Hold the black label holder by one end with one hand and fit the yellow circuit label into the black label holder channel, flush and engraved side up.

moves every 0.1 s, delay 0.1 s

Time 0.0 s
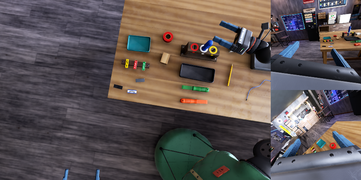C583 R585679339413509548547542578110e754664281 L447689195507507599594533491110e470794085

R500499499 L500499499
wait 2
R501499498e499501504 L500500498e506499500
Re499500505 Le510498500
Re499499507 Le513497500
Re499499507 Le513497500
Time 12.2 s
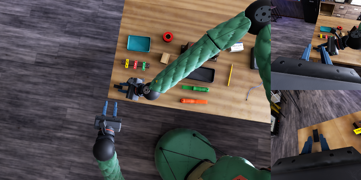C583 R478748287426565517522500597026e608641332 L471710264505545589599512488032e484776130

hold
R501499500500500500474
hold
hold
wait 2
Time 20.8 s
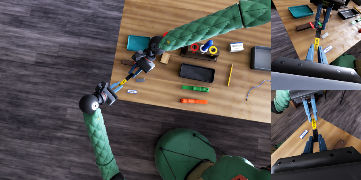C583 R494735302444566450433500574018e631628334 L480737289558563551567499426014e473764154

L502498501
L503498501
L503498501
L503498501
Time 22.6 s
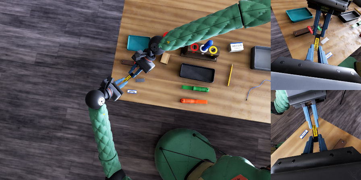C583 R494735302444566450433500574018e631628334 L486736295558564551567499426017e474764159

L500499499
L498499497
L491500491e500501497
L484502485e498501491
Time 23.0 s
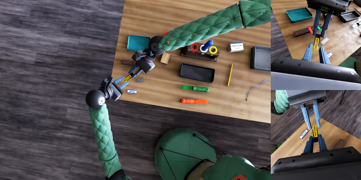C583 R494735302444566450433500574018e631628334 L485737294558564551567499426024e474764158

L486503487
L492503492
hold
hold
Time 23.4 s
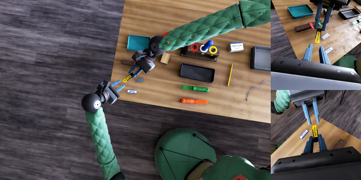C583 R494735302444566450433500574018e631628334 L481738291558563551567499426024e474764155

L501498500
L500498499500500500488
L500498499
hold
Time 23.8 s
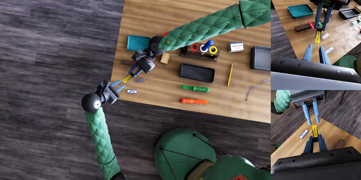C583 R494735302444566450433500574018e630628334 L481738291558564551567499426023e474764155

hold
L500499499
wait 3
L504498502
L507498505
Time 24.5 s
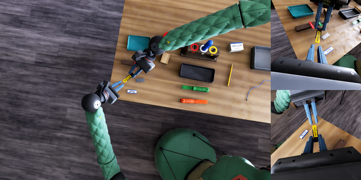C583 R494735302444566450433500574018e631628334 L482738291558564551567499426012e474764155

L509498507
L509498507
L508498506
L506499504
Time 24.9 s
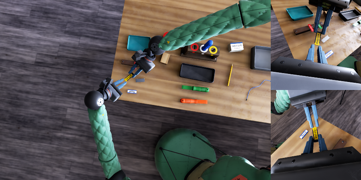C583 R494735302444566450433500574018e631628334 L485738295558564551567499426012e475764158

L504499502
hold
hold
hold
hold
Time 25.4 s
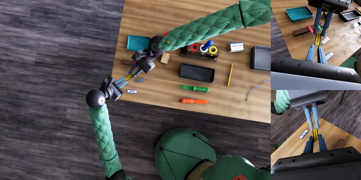C583 R494735302444566450433500574018e631628334 L486738295558564551567499426012e475764159

hold
L501499499
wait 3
L496498495
R500499498499501501500 L489497490500500500514e498500497
R498500497499504501500 L481491482e494497493
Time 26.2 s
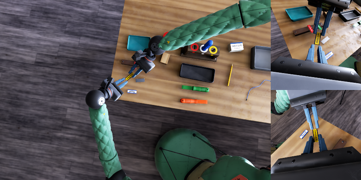C583 R494735302444566450433500574018e631628334 L484738294558564551567499426018e474764157

R496500495499507502500 L475484477500500500536e488494490
R492501492499512501500 L470476473e483489488
R489504489500517501500 L471472473500500500535e482488490
R487504487500520500500 L471469473e482486491
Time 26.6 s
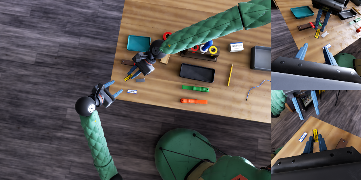C583 R491736299435564459446500584018e630627334 L473730284557564551567499426075e468761152

R487504488500520500500 L473473475500500500535
R487503489500520500500 L479478481
R488505488501521500500 L487485488
R489504488501521500500 L494492494
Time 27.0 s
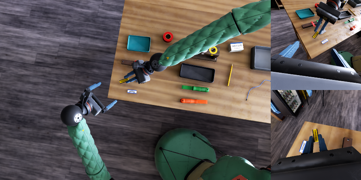C583 R485738294426564479473500596018e620621330 L464721276557564552567499426110e463757148

R490504489500520500500
R489504489500520500500
R490504489500520500500e466502490
R490503489501520500500e473514496
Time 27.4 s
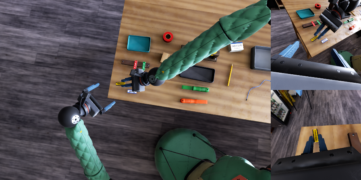C583 R480741290423564500501500600018e607617325 L463721275557564551567499426110e462756147

R492505489500519500500e480526502
R494508492500514500500e485532505
R497511496500509500500e493535508
R499511498e498532508
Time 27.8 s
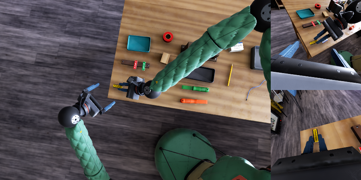C583 R477744287426565517522500598018e602627326 L463721275557564551567499426110e462756148

R501509499500501500500e501525507
R501505500e498516503
Re499508502
hold
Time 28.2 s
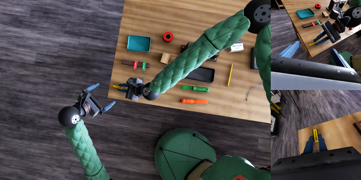C583 R477747287426565517523500597018e603632328 L464721275557564551567499426110e462756147

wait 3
R502499500 L502499500
R502499501 L503499501
hold
hold
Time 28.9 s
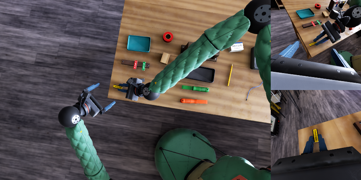C583 R477748287426565517523500597018e603633329 L464721276558564551567499426110e462756148

hold
R502498499500500500510
R502498499500500500508
hold
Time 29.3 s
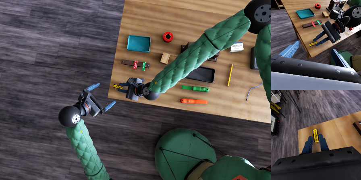C583 R478747287426565517523500597026e603632329 L464721276557564551567499426110e462756148

R501499500
R503495500e502506502
R506488499e510507505
R512479497e516499505
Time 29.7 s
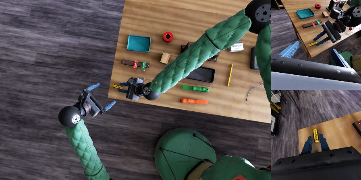C583 R478746287426565517523500597026e606633330 L464721276558564551567499426110e462756148

R518469495e520486503
R522460494500500500540
R524454494500500500540e528475500
R522458495500500500540e531485503
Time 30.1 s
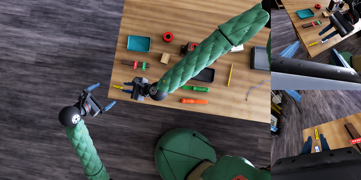C583 R487731285426565517523500597049e616624330 L464721276557564551567499426110e462756148

R517470496500500500540e522491502
R509483498500500500540
R503492499500500500522
hold
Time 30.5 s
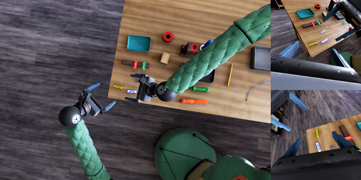C583 R491722284426565517523500597110e623620331 L464721276557564551567499426110e462756148

hold
hold
R502499499
hold
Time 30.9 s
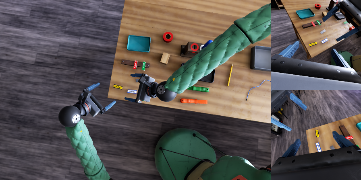C583 R491722284426565517523500597110e623620331 L464721276557564551567499426110e462756148

hold
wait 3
R500498499
hold
hold
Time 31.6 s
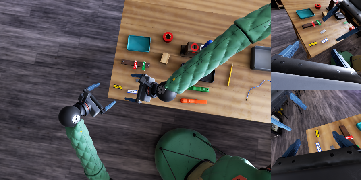C583 R491722284426565517523500597110e623620330 L464721276557564551567499426110e462756148

R501499499
hold
hold
hold
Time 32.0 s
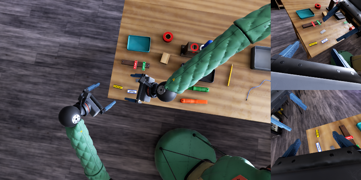C583 R491723284426565517523500597110e623620330 L464721276557564551567499426110e462756148

hold
hold
hold
hold
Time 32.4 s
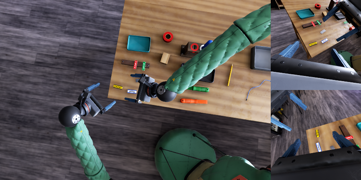C583 R491723284426565517523500597110e623620330 L464721276557564551567499426110e462756148

done
